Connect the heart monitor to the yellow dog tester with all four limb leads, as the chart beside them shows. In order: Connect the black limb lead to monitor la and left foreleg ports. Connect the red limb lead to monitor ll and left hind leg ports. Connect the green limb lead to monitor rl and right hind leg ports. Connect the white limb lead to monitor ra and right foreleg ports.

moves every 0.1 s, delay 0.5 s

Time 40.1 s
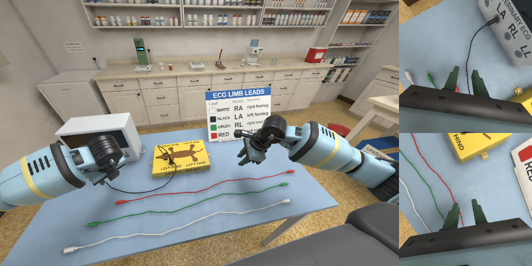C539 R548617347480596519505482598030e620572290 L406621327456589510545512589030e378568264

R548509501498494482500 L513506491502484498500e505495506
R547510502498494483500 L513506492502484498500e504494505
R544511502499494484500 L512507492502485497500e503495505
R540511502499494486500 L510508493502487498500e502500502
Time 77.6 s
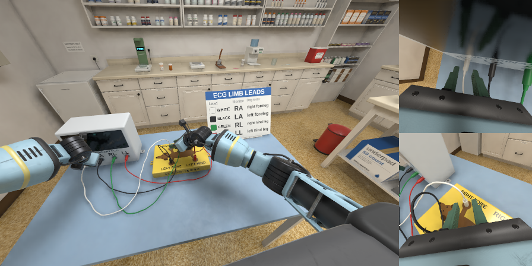C539 R467620379432560542552499586030e565588310 L364625350450580533587547517030e374552263

R542477478 L502487465500489500500
R539480480 L501488467499489500500
R533484483 L501491472499490499500
R525488487 L500494479500493500500
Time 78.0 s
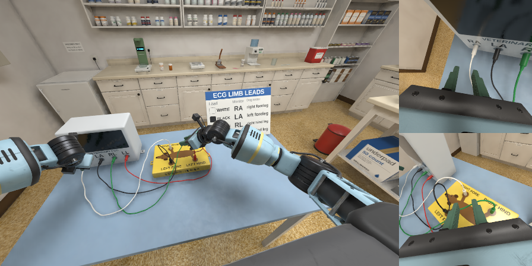C539 R484608370432560542552499586038e586585307 L367617337446580526584547527030e368547256

R518492491 L499497486500495500500
R509497496 L499499492
R502499499
hold
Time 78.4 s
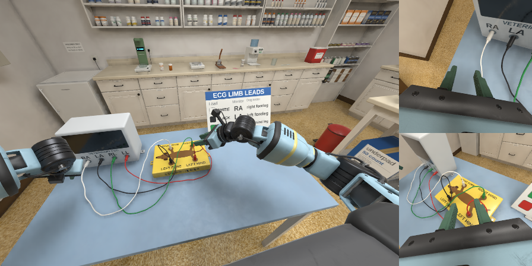C539 R500598362432560541551499586040e603581301 L367612323443580518579547540040e363545248

hold
L509496499500498498490
L519493497500496496500e504493507
L524492498501493493500
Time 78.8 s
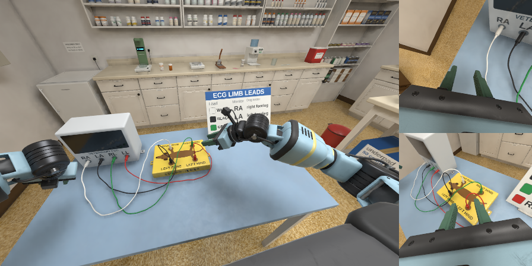C539 R505596359432560541551500586040e607579298 L367611319443580515577547544040e362544246

L526494499502490490500
L525496500503488489500
L525498501503487488500
L524499501503486487500
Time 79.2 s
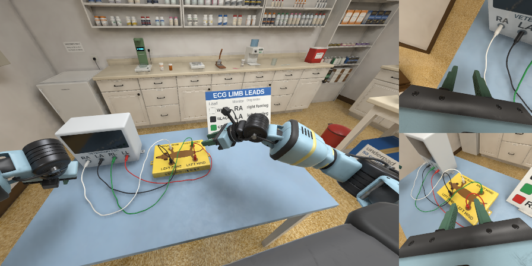C539 R505596359432560541551500586040e608579298 L371609318445582514577544546030e363543247

L523499502503486486500
L522499503503487487500
L522500503503487487500
L522501503502487487500
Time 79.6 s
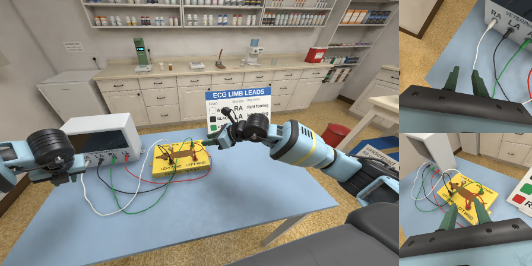C539 R505596359432560541551500586040e607579298 L382607318457590509574530561030e365542250

L521500503503487487500
L521500504503487487500
L521501504503487487500
L520501505503487487500
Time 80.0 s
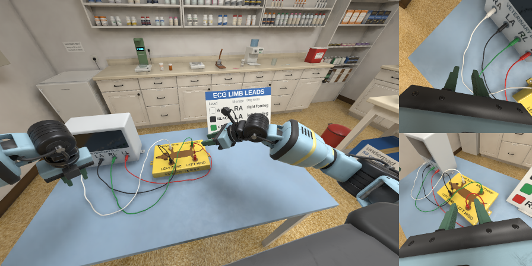C539 R505596359432560541551500586040e607579298 L392607319474596506564513576030e365544251

L520501505503486487500
L520501505503486487500
L520502505503487487500
L520502506503487487500e498504496
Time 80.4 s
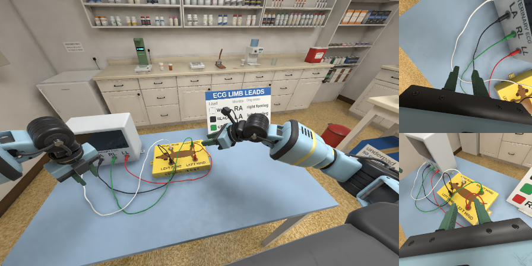C539 R505596359432560541551500586040e607579298 L402607321493600506548498588030e365546252

L519501506503487486500e498503496
L519501506503487487500
L519502506503487487500
R500500500 L519501508504487487500
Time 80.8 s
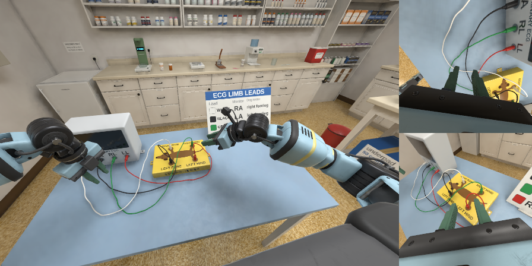C539 R505596359432560541551500586040e607579298 L411607323510599511528487595030e365549251

L519502507503486487500
L519502507503487487500
L519502508503487487500
L519503509503487487500
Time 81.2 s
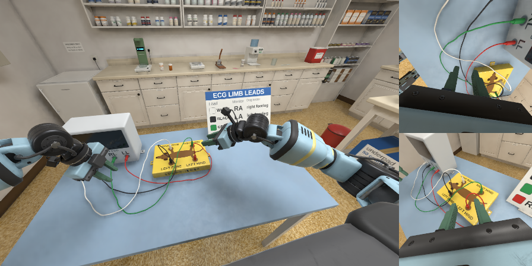C539 R505596359432560541551500586040e607579298 L419608326527594519504479598030e364551249

L518503509504487487500
L518503509504486487500
L518503509503486487500
L519504510503487487500
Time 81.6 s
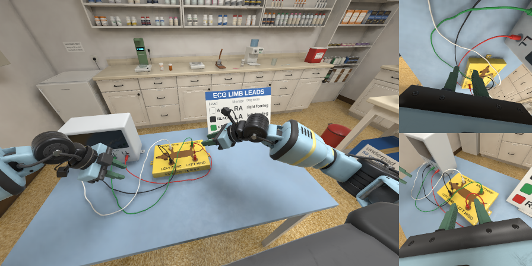C539 R505596359432560541551500586040e607579298 L428609329540587530480477595030e364555248

L518505511503487487500
L519505511503487487500
L519506511503487487500e505514504
L519507512504487487500
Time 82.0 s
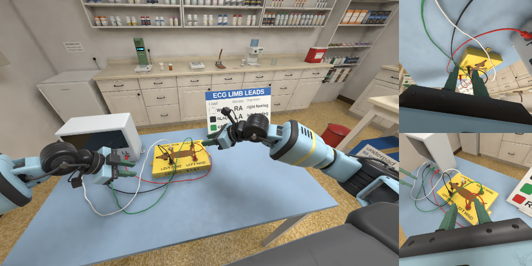C539 R505596359432560541551500586040e607579298 L436610333549576543456479587030e364560247

L519508514504487487500
L519510515503487488500
L517513516502488489500
L516514515502491491500
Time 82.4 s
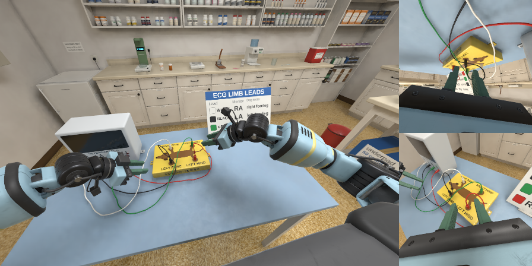C539 R505596359432560541551500586040e607579298 L444613338553564556436486576030e366566249

L514514514502493494500
L510512511501496497500
L505509508
L502504505
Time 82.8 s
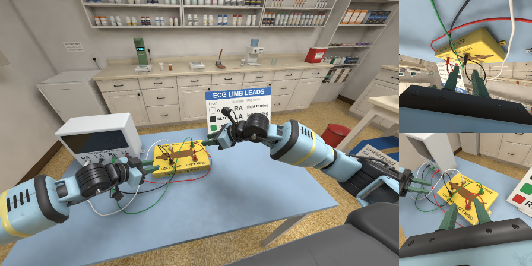C539 R505596359432560541551500586040e607579298 L452617344552552568422496562030e372579250

L502502502
hold
hold
hold
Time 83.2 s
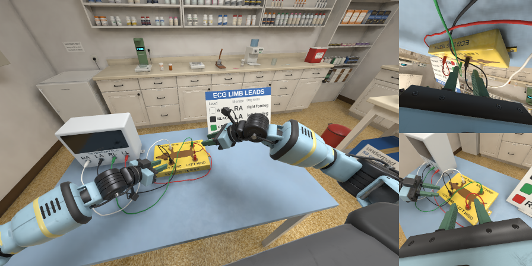C539 R505596359432560541551500586040e607579298 L457622349550548572418500557030e378588252

L502503504501499499496
L505507510
L508509513e511502511
L509509515501500500500
L508508513
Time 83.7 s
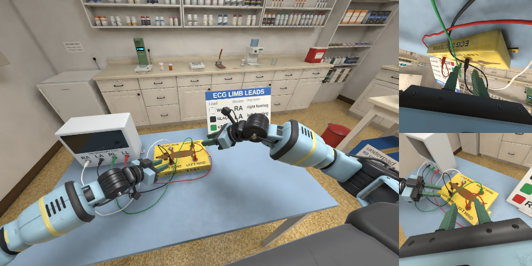C539 R505596359432560541551500586040e607579298 L457623350550548572418500557030e379588252

L506507509
L504503506
L502502504
hold
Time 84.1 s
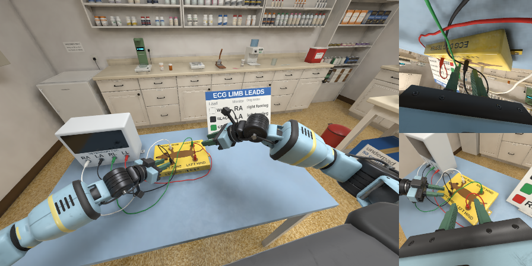C539 R505596359432560541551500586040e607579298 L460626354550547573417500556026e383590256

L500501501
hold
hold
L500500500
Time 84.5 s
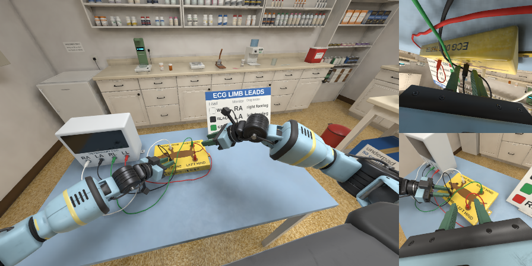C539 R505596359432560541551500586040e607579298 L462628358550546573417500556026e386591259

hold
L500500500500500500474
hold
hold
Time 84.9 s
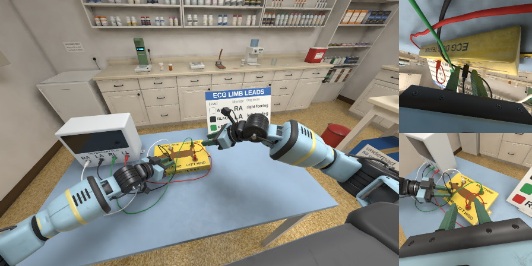C539 R505596359432560541551500586040e607579298 L463629358550546573417500556026e387591259

L500500500
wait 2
L500501500
L500503500
L500505500
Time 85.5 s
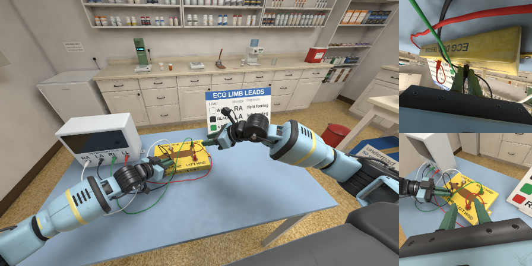C539 R505596359432560541551500586040e607579298 L463629358550546573417500556012e387591259

L500508500
L500510500
L500511500
L500511500
L500513500
L500514500
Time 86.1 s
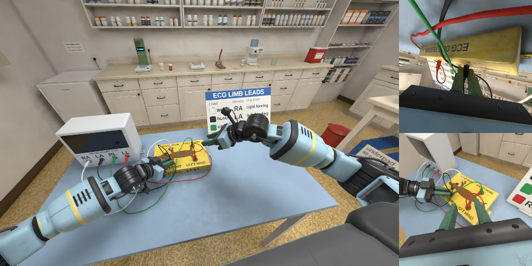C539 R505596359432560541551500586040e607579299 L463629359550545574417500556012e387592259

hold
hold
L500510500
L500506500
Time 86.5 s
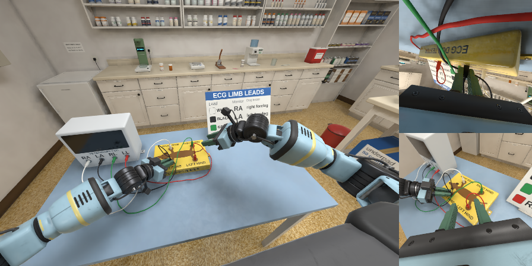C539 R505596359432560541551500586040e607579299 L463630359551544574418500557012e387593259

L500503500
L500500500
L500499500
hold
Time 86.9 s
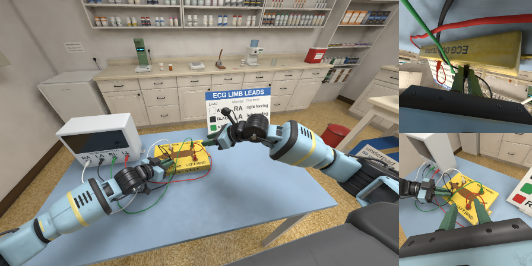C539 R505597359432560541551500586040e607579299 L463629359551544574418500557012e387593259

L500498500
hold
hold
hold
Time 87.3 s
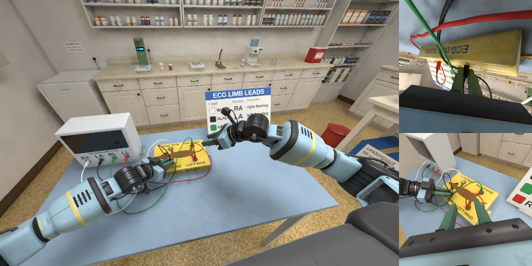C539 R505596359432560541551500586040e607579298 L463629358550546573417500556012e387592258

hold
L500497499
hold
hold
L499497499501500499518
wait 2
L500504499
hold
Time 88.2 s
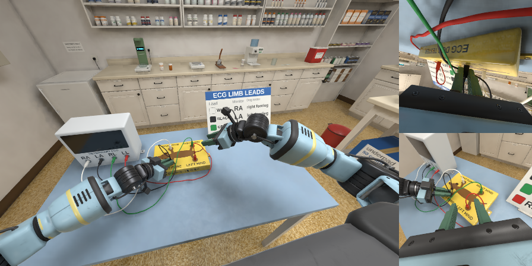C539 R505596359432560541551500586040e607579298 L463629358550547573417500556012e387592258

hold
hold
L497498496
L494494491
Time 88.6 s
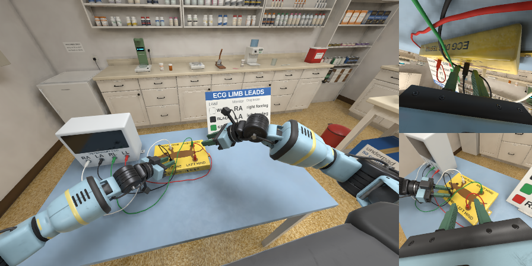C539 R505596359432560541551500586040e607579298 L463628358550545574417500556030e387592258

L490488484e483492489
L487483477500500500510e479490485
L485478473
L485474470
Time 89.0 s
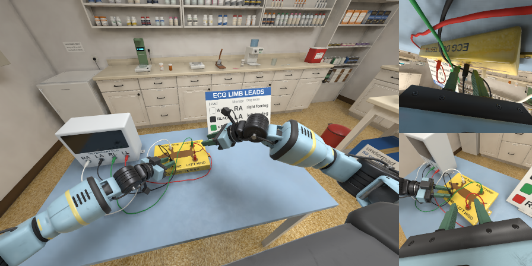C539 R505596359432560541551500586040e607579298 L462628358550546573417500556030e386592258

L485473469
L486472469
L487471470
L487470471
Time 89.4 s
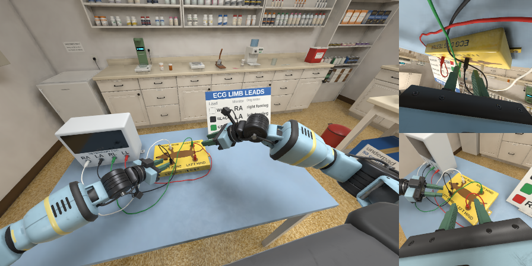C539 R505596359431560541551500586040e607579298 L457621348550546574417500556040e377588251

L489472474e482477481
L491476478
L494482483
L496487489
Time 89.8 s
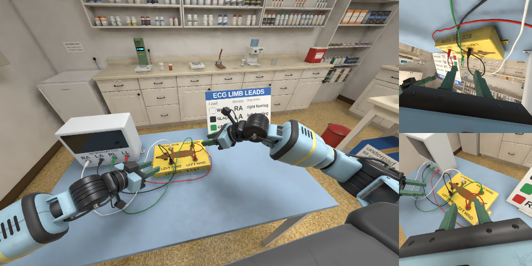C539 R505596359431560541551500586040e607579298 L450608335550546574417500556040e368582240

L498493495
hold
hold
hold
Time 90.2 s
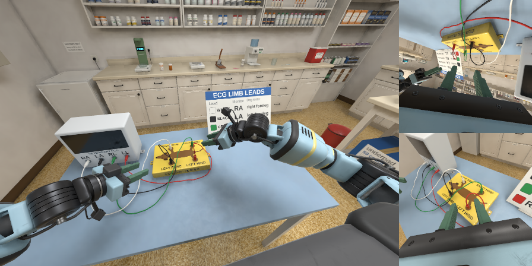C539 R505596359431560541551500586040e607579298 L446598325550546574417500556040e361574232

hold
L500501500
L500502500
hold
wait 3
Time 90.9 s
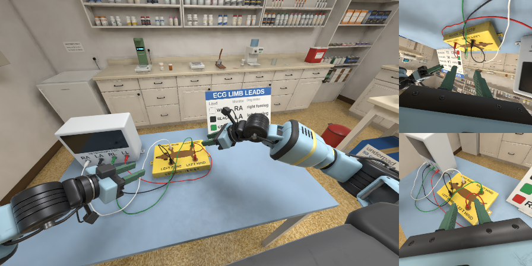C539 R505596359432560541551500586040e607579298 L445596323550546574417500556040e360573231

hold
hold
hold
hold
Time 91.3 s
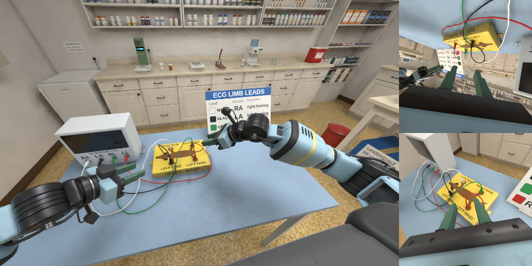C539 R505596359432560541551500586040e607579298 L445596323550546574417500556040e360573231

hold
hold
hold
hold
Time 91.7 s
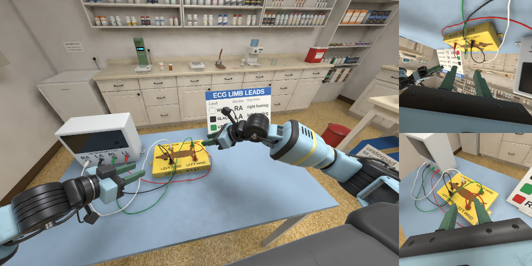C539 R505596359432560541551500586040e607579298 L445596323550546574417500556040e360573231

hold
hold
hold
hold
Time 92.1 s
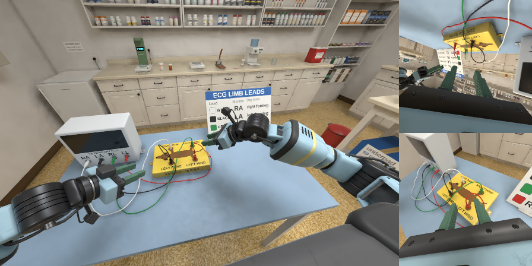C539 R505596359432560541551500586040e607579298 L445596323550546574417500556040e360573231

done
